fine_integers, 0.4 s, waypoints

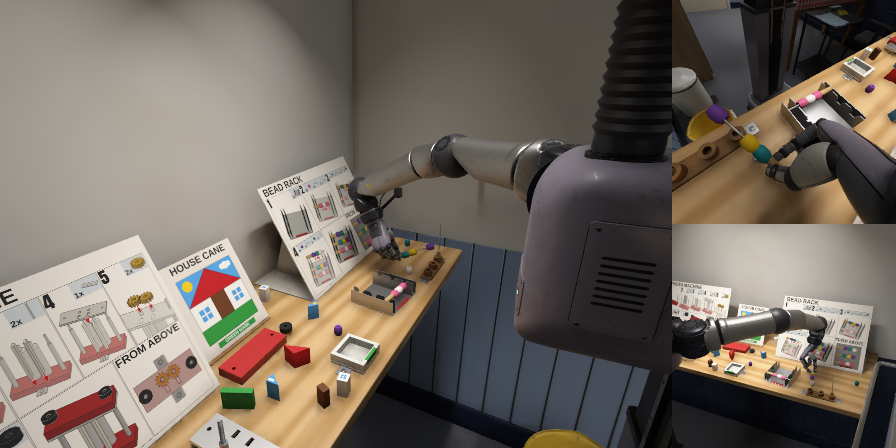R 408 -453 54, -39 -46 -80, -28 88 -37, 1, tips 12 28 104, 13 46 106, 5 38 53, -8 35 47. Base. Camera 148 480 522, 40 -84 -36, -91 -42 -2
40801,-45330,5446,2661,-25911,6040,115,1235,2827,10431,1349,4620,10569,530,3785,5268,-807,3543,4719,0,0,0

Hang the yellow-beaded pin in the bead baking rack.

41678,-41166,6709,8046,-22929,7807,0,1364,3968,10110,1532,3429,10120,528,3729,5297,-803,3506,4751,-2,-6,-2
